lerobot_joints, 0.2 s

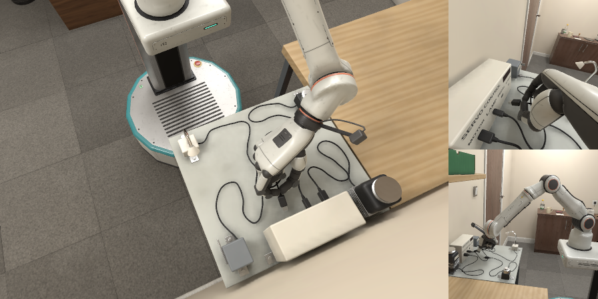R joints -19 44 91 140 -65 0, 742 44 841, 44 -4 -89, -10 -100 -1, 0, tips 25 65 154, 25 85 157, 9 64 89, -14 61 80, -32 59 73. Torso joints 516. Base. Camera 828 -164 1537, -34 17 -92, 45 89 0
{"j1.pos": -18.5, "j2.pos": 44.3, "j3.pos": 91.2, "j4.pos": 140.4, "j5.pos": -64.7, "j6.pos": -0.4, "grip.pos": 0, "thumb_x.pos": 24.6, "thumb_y.pos": 64.8, "thumb_z.pos": 154.3, "index_x.pos": 25.2, "index_y.pos": 85.2, "index_z.pos": 156.6, "middle_x.pos": 9.4, "middle_y.pos": 63.5, "middle_z.pos": 89.3, "ring_x.pos": -14.5, "ring_y.pos": 61.2, "ring_z.pos": 79.8, "little_x.pos": -31.7, "little_y.pos": 59.2, "little_z.pos": 72.5, "t1.pos": 516.1, "forward.pos": 0.0, "left.pos": 0.0, "turn_left.pos": 0.0}

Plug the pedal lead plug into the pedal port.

{"j1.pos": -18.0, "j2.pos": 41.5, "j3.pos": 94.8, "j4.pos": 139.9, "j5.pos": -64.2, "j6.pos": 0.1, "grip.pos": 0, "thumb_x.pos": 25.8, "thumb_y.pos": 72.3, "thumb_z.pos": 149.9, "index_x.pos": 26.3, "index_y.pos": 78.0, "index_z.pos": 153.1, "middle_x.pos": 9.4, "middle_y.pos": 63.5, "middle_z.pos": 89.2, "ring_x.pos": -14.8, "ring_y.pos": 61.1, "ring_z.pos": 79.8, "little_x.pos": -31.2, "little_y.pos": 59.2, "little_z.pos": 72.4, "t1.pos": 516.2, "forward.pos": 0.0, "left.pos": 0.1, "turn_left.pos": 0.0}
